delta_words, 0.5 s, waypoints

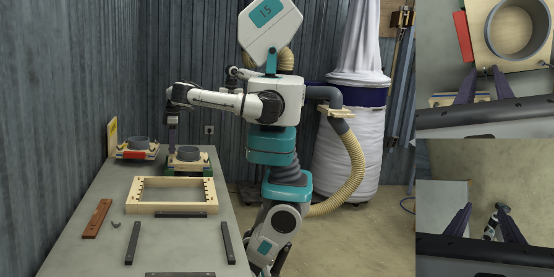R 137 438 1997, 0 100 0, 100 0 -5, 60. L -145 522 1653, 0 100 0, 7 0 -100, 35. Base. Camera 608, 1 27 96, 100 -4 0

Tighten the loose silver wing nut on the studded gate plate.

R right 0 tipaway 0 L left 26 up 6 away 22 ccw 4 B500500500
